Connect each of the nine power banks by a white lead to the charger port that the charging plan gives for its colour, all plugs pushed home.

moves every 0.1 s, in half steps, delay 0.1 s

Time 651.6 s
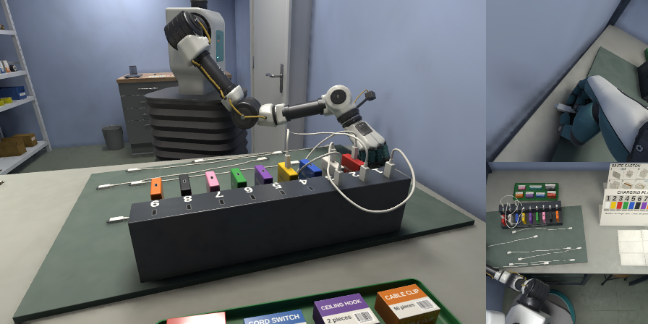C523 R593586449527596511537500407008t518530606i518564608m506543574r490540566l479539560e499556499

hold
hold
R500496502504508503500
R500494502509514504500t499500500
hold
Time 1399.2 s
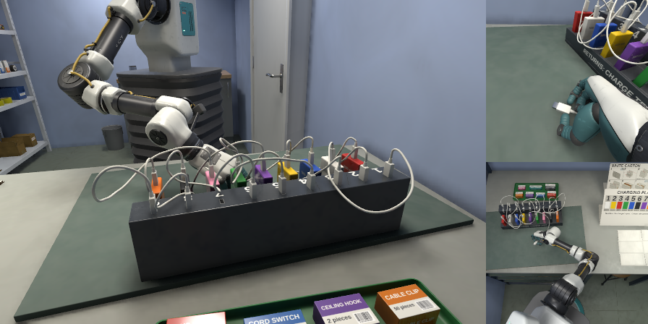C523 R489584418525588540587498450010t518529607i518565608m506543574r490540566l479539559e389524452

Ri501494500
hold
Rt500500499i500499499
Rt500500498i500497497m500500499r500500499
Rt501503497i501494496m500500497r500500497l500500497
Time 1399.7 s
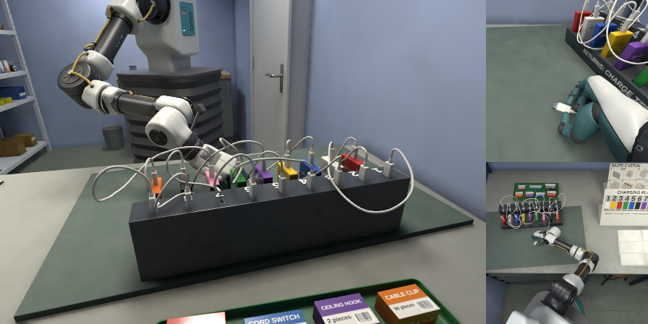C523 R489584418525588540587498450005t517532606i518561608m507543574r490540566l479539559e389524452

Rt501506497i501493497l501500497
Rm500500497r500500497
Rt500507497i501493497m500500497r500500497l501501498
Ri501492497m500500497l501500498
Rm500500497r500500497l500500498
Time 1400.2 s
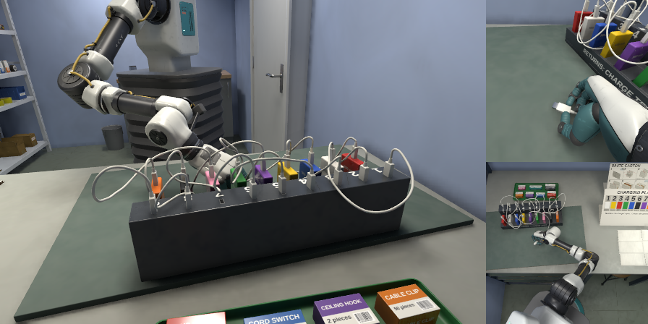C523 R489584418525588540587498450004t518533606i518560608m507543569r491540561l479540555e389524452

Rm500500497r499500497l500500498
hold
Rt501507497m500500497r500501497l500501498
hold
hold
R502492502m500501498r499501499l500501499
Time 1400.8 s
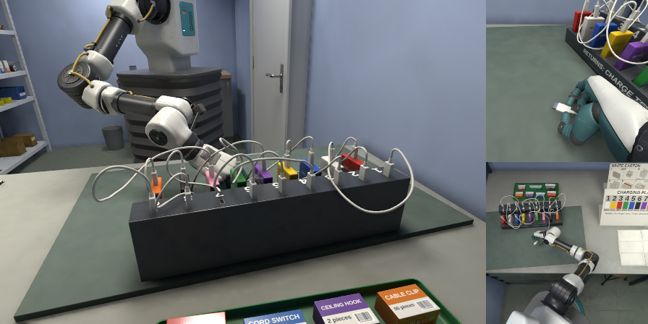C523 R489584418525588540587498450004t518533606i518559608m507543565r491541557l479541552e389524452

R502488502
R502484502
R500482502m500501499r500501499l500501499
R502486502
R502492502
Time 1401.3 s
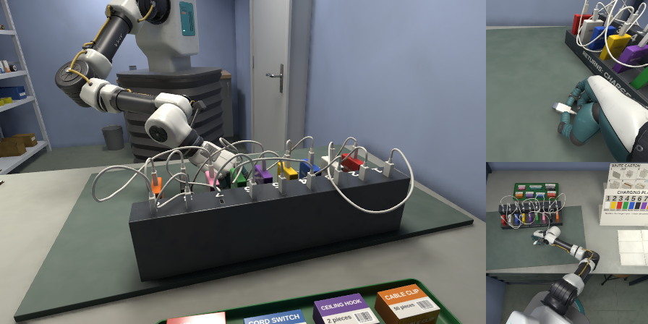C523 R489582418525588540587498450004t518533606i518559608m507545563r490542556l478542551e388522451

hold
hold
Rt501514493i503487492m500499501r500501501l501499501
Rt502521487i505480486
Rt502523485i504478484m500500501
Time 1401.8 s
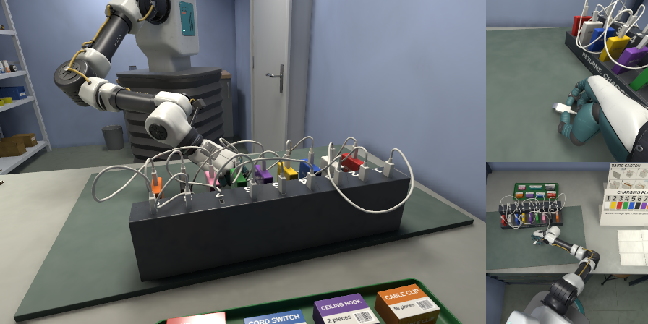C523 R489582418525588540587498450004t518533606i520559608m507544563r490543557l478542552e388522451

Rt503524485i503477483r500500499
Rm500501499l500500499
hold
hold
R500478502500500502500
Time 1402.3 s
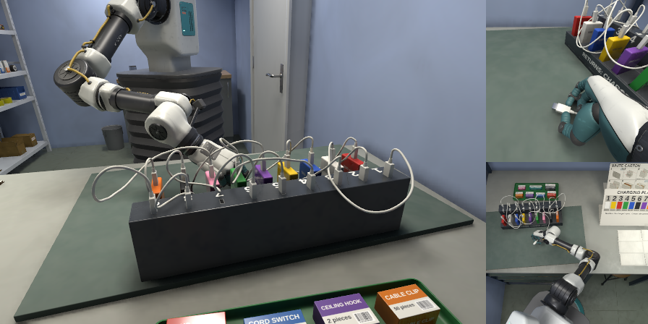C523 R489582418525588540587498450004t517533607i518559609m507545563r490543556l478541551e388522451

R495460503499500506500
R484460507495502517500
R470474509491504529500
R462480505485510536500
R460478499479514539500
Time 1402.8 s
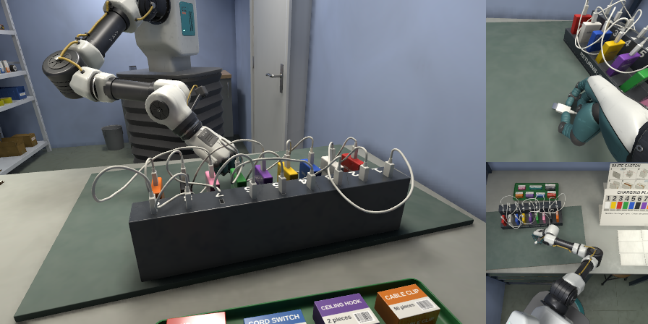C523 R483575418510594534584510447004t517533607i518559609m507545563r490542556l478541551e384515446

R463472491473520534500
R466466486472524529500
R470462484474526522500
R478462486475524514500
R484468489480518508500
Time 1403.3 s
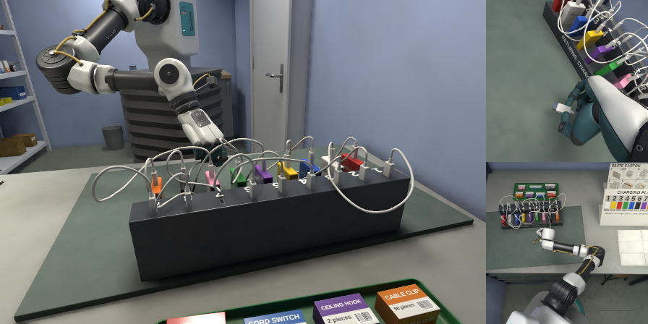C523 R474567414493599512569513428004t517533607i518559609m507545563r490542556l478541551e382512446

R491476494487512506500
R496486497491506502500
hold
hold
hold
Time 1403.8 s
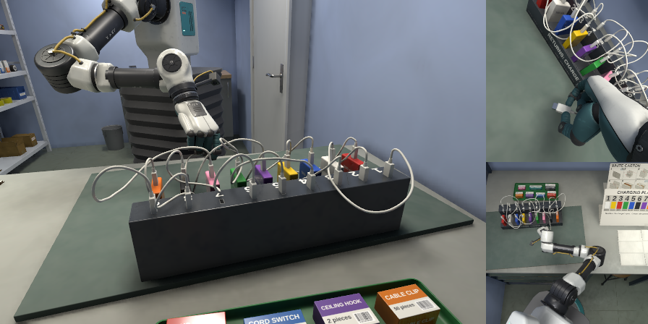C523 R472564413492599506564510424004t517533607i518559609m507545563r490542556l478541551e381512446

hold
hold
R502500502
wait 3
B502502500
B510507500
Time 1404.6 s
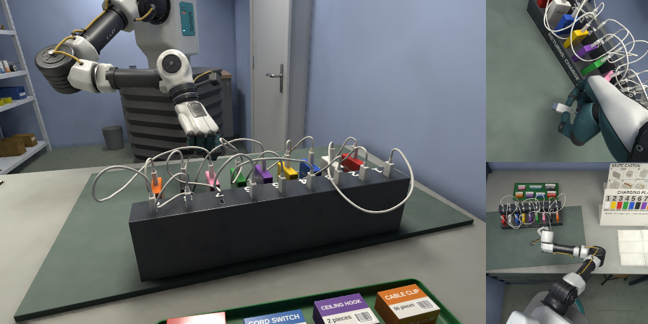C523 R472565413492599506564510424004t517533607i518559609m507545563r490542556l478541551e381513446

B520513500
B530520500
B537525500
B543529500
R506500501500500502500 B545531500
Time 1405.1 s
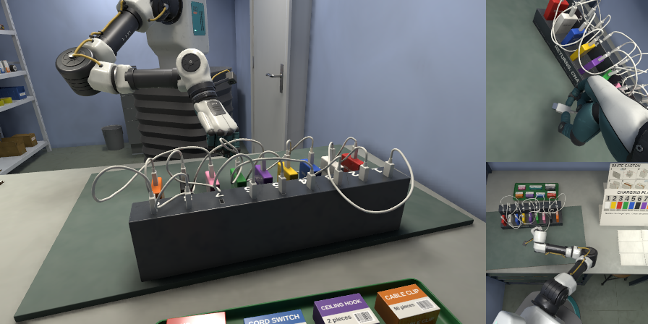C523 R489564416492600506564510424004t517533607i518559609m507545563r490542556l478541551e402514451

B545531500
B542529500
B537525500
B530520500
B521514500
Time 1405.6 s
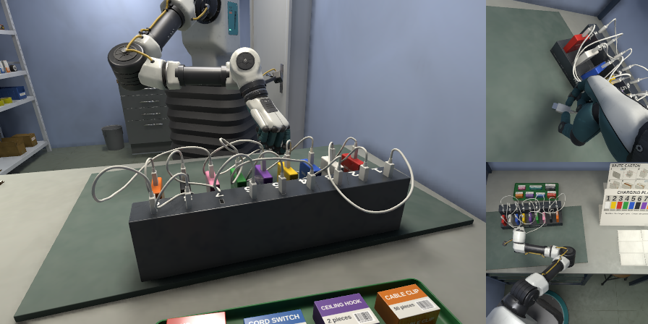C523 R517565421491599506564510424004t517533607i518559609m507545563r490542556l478541551e427513455

B511507500
hold
hold
hold
hold
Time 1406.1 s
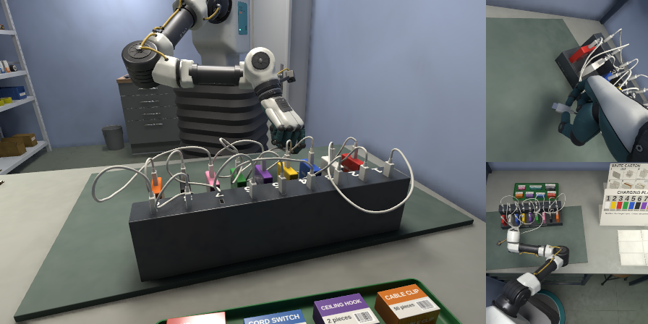C523 R521565422491599506564510424004t517533607i518559609m507545563r490542556l478541551e430513455

hold
hold
hold
hold
hold
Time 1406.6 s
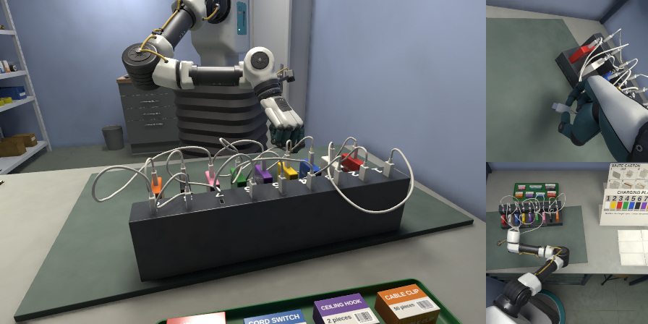C523 R522565422491599506564510424004t517533607i518559609m507545563r490542556l478541551e431513456

hold
R500496500498500502500
R494490489491502506500
R486482475484502511500
R477470459474504518500
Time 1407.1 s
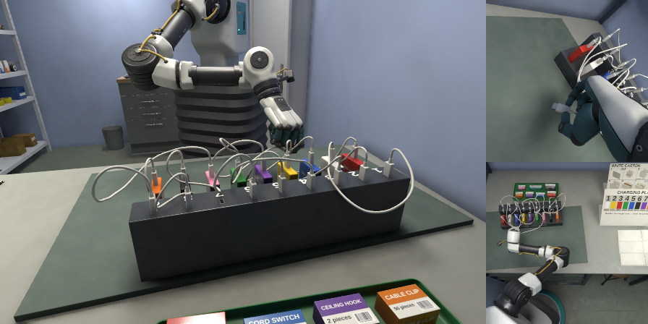C523 R520564420489599502563509423004t517533607i518559609m507545563r490542556l478541551e431513456

R469460449467508522500
R464450444463512524500
R457442445461512525500
R455432449458516527500
R452428454460518527500
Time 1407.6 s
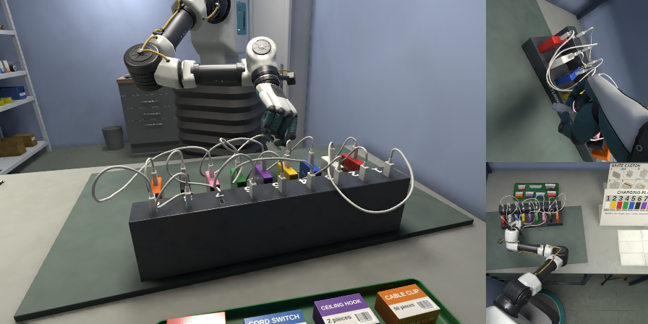C523 R510552406469592475556497417004t517533607i518559609m507545563r490542556l478541551e433513455

R450426462461522525500
R447420466461524525500
R448418474463528524500
R449416470467530524500
R461428450484528519500
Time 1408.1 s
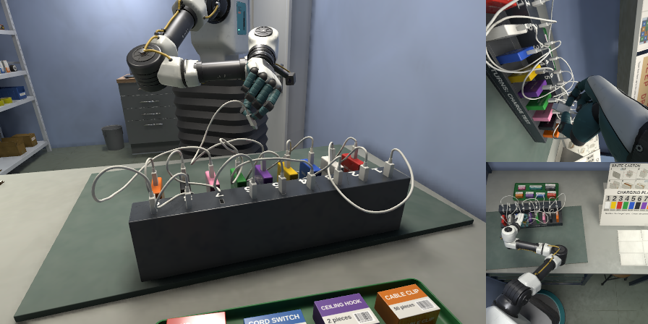C523 R496532396444571458541479411004t517533607i518559609m507545563r490542556l478541551e436514454

R474440422502524513500
R482452403516520503500
R485460395526514493500
R479464394528512483500
R474468398525510476500
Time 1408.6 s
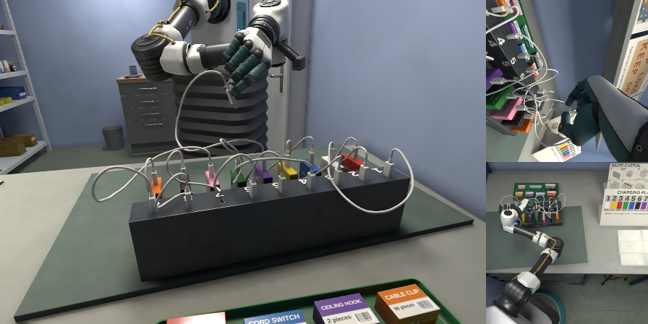C523 R489520374434571475525489404004t517533607i518559609m507545563r490542556l478541551e444501443

R477500406513506474500
R484534414498498477500
R491568431489494484500
R496584446484490489500
R500586467487492493500
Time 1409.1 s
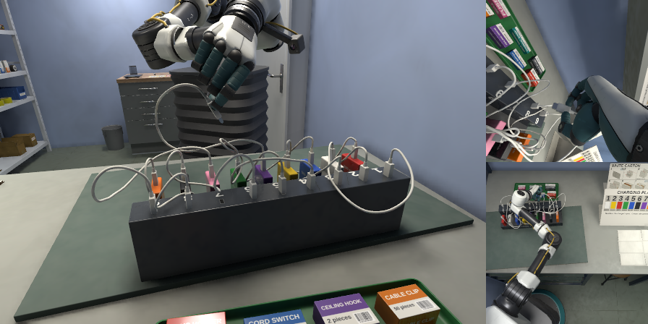C523 R484526353447583480521489403004t517533607i518559609m507545563r490542556l478541551e447502443

R501574482493494497500
R503560493496496499500
R505550497
R504538499
R502526500
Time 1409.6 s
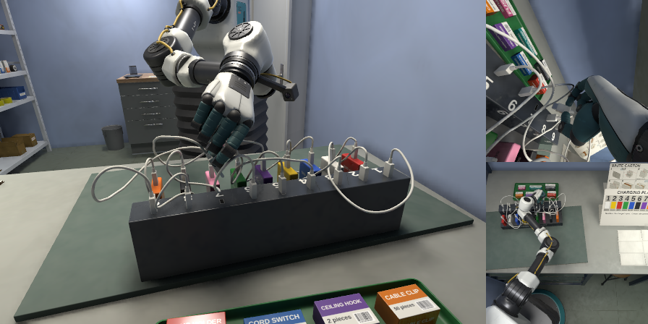C523 R484543348449582474524484404004t517533607i518559609m507545563r490542556l478541551e451511447

R500512502
hold
hold
hold
hold
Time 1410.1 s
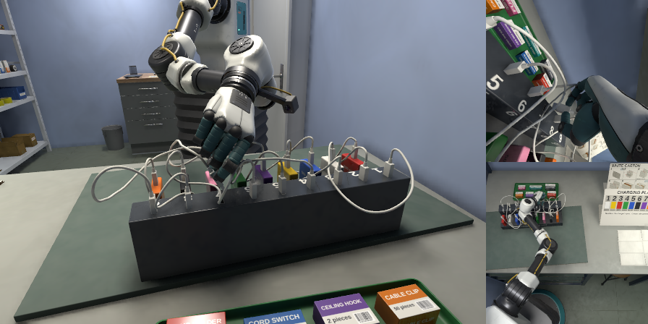C523 R484546348450582474524484404004t518533607i518559609m507545563r490542556l478541551e452512447

hold
hold
R499494504
hold
R499494504
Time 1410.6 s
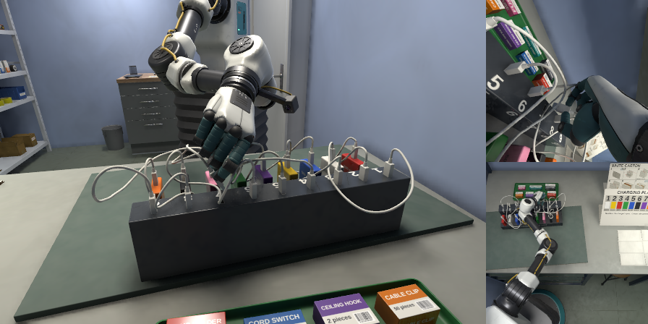C523 R484546348450582474524484404004t518533607i518559609m507545563r490542556l478541551e452512447

hold
hold
hold
hold
hold
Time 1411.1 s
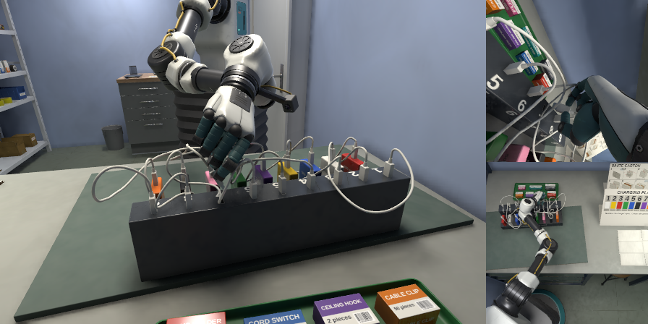C523 R484546348450582474524484404004t518533607i518559609m507545563r490542556l478541551e452512447

hold
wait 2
R502496502499500508500
R504498503497500516500
R507500503498498524500
R507498503498498530500
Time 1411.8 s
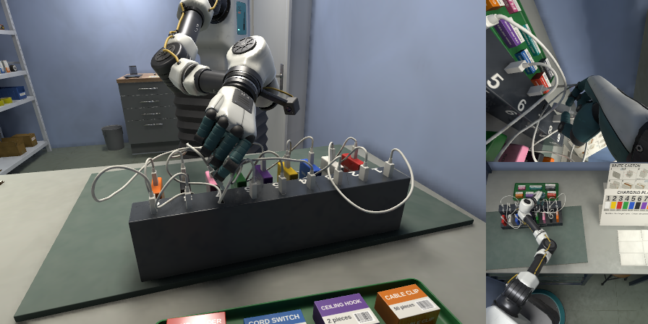C523 R484546348444578473525485404004t518533607i518559609m507545563r490542556l478541551e457515448

R510500502498500534500
R509500504495500538500
R511502504495498540500
R509502504497498538500
R507506503496498534500
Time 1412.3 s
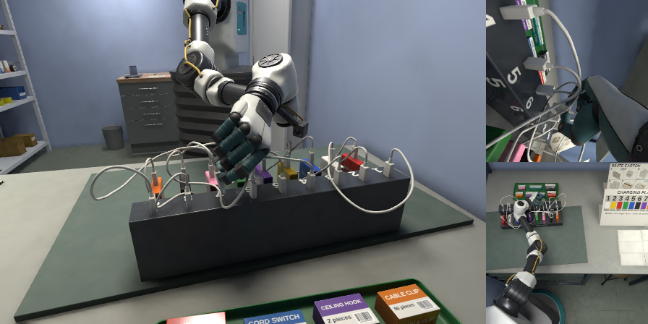C523 R486546348423557471530492405004t518533607i518559609m507545563r490542556l478541551e472520452

R507510505495500528500
R505512505496500520500
R503510505498500512500
hold
hold
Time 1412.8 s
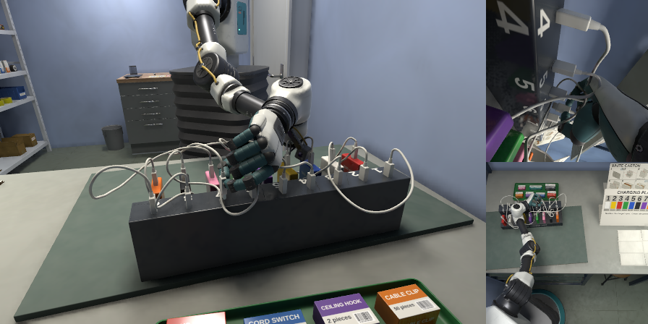C523 R487548348414541470531495405004t518533607i518559609m507545563r490542556l478541551e479520453

R499496504498500502500
hold
hold
hold
R503496505503500496500
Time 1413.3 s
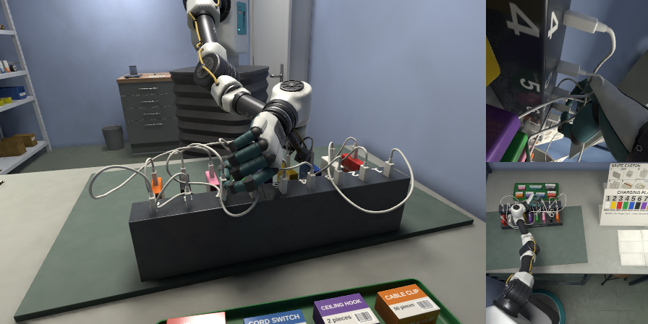C523 R487548348414541469531494405004t518533607i518559609m507545563r490542556l478541551e479520453

R505496505503498493500
R505498505501500496500
R503500505499500504500
R501502504499500508500
hold
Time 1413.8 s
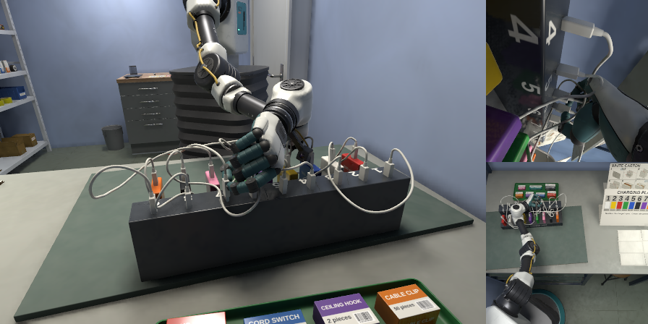C523 R488549348415542469532495405004t518533607i518559609m507545562r490542556l478541551e480520454

R492498500
R488496500
R482496499
R482496499
R480496498
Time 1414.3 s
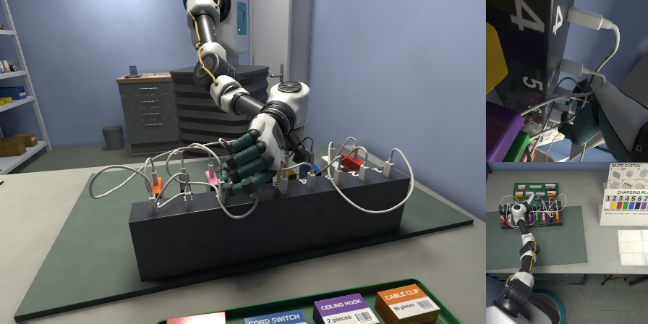C523 R486549347414541469532495405004t518533607i518559609m507545562r490542556l478541551e478520453

R482498499
R482498499500500502500
R482498499
hold
hold
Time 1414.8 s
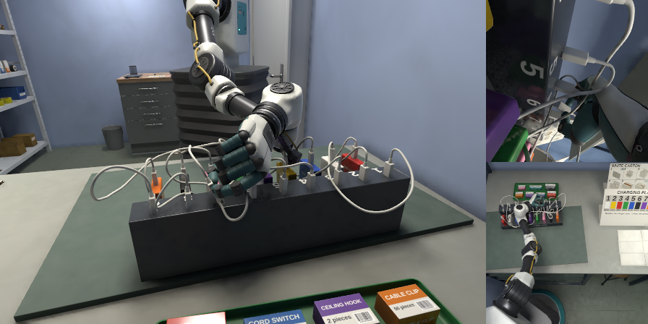C523 R482549346414540469532495405004t518533607i518559609m507545562r490542556l478541551e475520453

R507496505t503525483i505476483
R517494509
R522494510
R519494510
R513496507
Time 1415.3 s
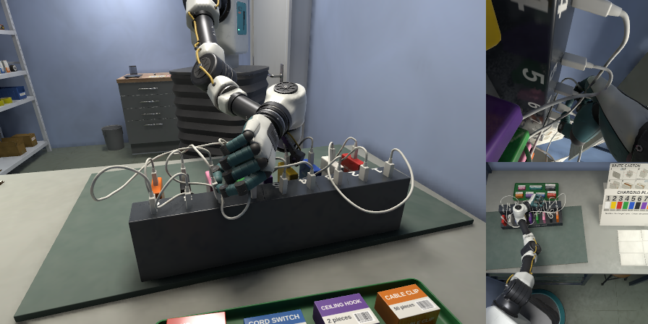C523 R485549347414540469532495405004t518533607i518559609m507545562r490542556l478541551e478520453

hold
hold
hold
R502496500512498502500
R503496496522494502500
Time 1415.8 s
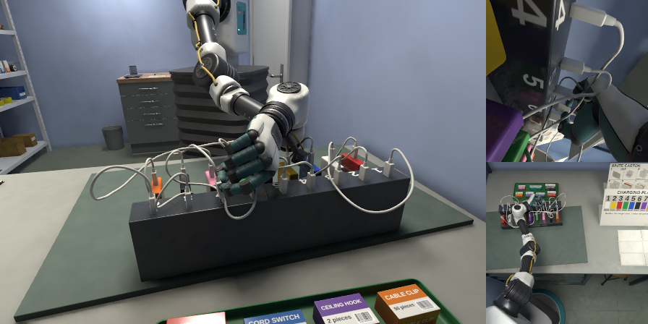C523 R486549347414541470532498405004t518533608i518559609m507545562r490542556l478541551e479520453

R505494497519494497500
R507494503509498494500
R509496506504500491500
R511496506502500490500
R511496506501500492500
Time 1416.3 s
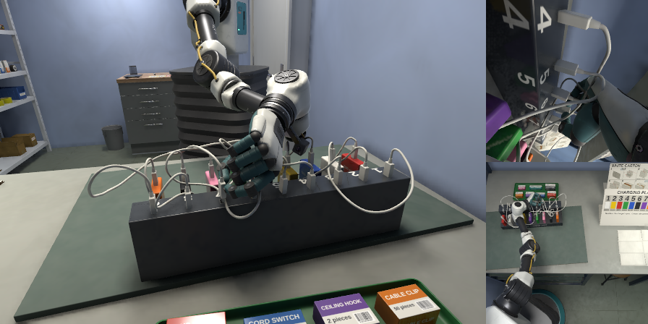C523 R488549347417548471535505407004t517533607i518559609m507545562r490542556l478541551e479518452

R511496506501500494500
R513496507501500494500t504526482i505476481
R513496507501500494500
R509496506
R503496505500500500500
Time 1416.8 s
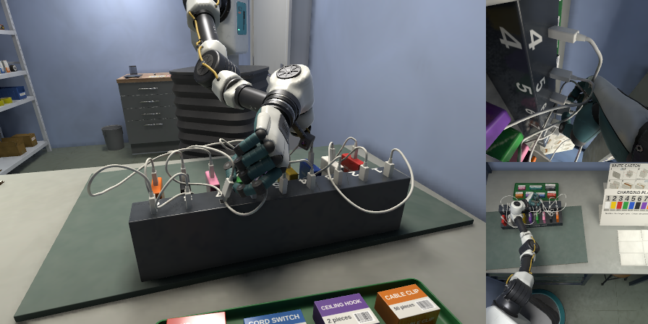C523 R491549348419552472535505407004t516533608i519559609m507545562r490542556l478541551e480518452

R493494503499500504500
R484494501499500508500
R477494502496500511500
R477496502495500513500
R483496503496502511500
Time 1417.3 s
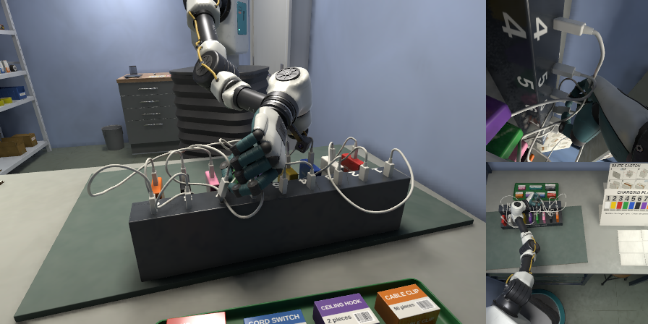C523 R488549348416546471535505407004t517533608i519559609m507545562r490542556l478541551e478519452

R489494502499502508500
R497496504499500504500
hold
hold
hold
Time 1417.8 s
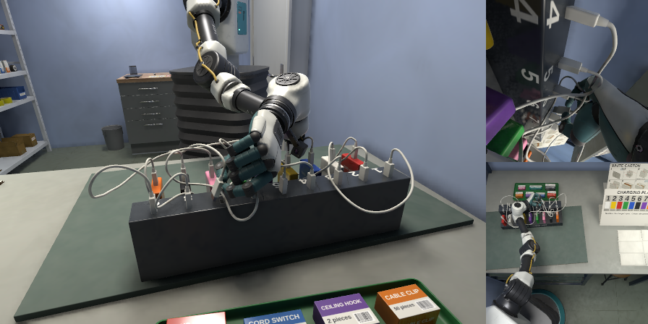C523 R487549347414543471534506406004t517533608i519559609m507545562r490542556l478541551e479519452

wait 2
R495494503500500492500
R493492503501502484500
R489488502502504476500
R489488502504504470500
R489488502503504464500
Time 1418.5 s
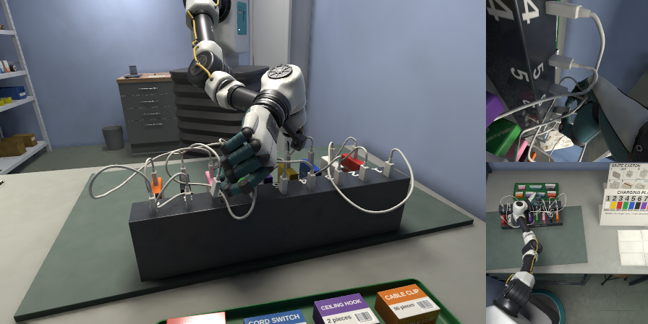C523 R485549347421556474533502406004t517533608i519559609m507545562r490542556l478541551e473518451

R489488502503504462500
R490488500502504466500
R492490500504502470500
R493492503502502476500
R495492503501502484500
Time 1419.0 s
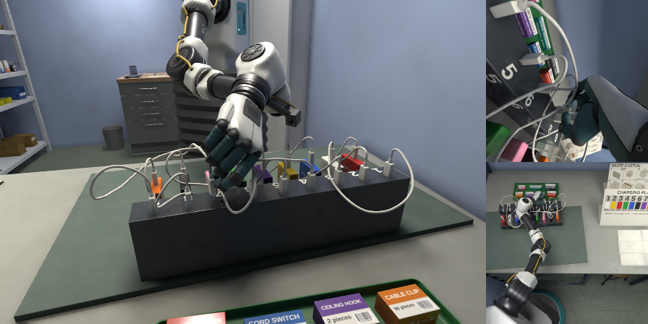C523 R484548347439576477530495405004t517533608i519559609m507545562r490542556l478541551e460515448

R497494504501502492500
R500494502501500496500
R500496502
hold
hold
hold
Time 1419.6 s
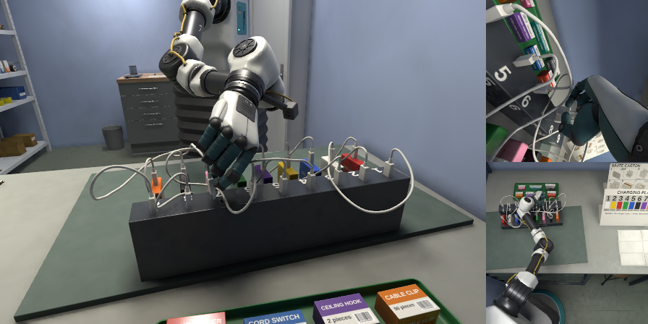C523 R484548347442579477530494405004t517533608i519559609m507545562r490542556l478541551e459514447

R503496493
R510496481500500498500
R513498476
R513500476
R509504485
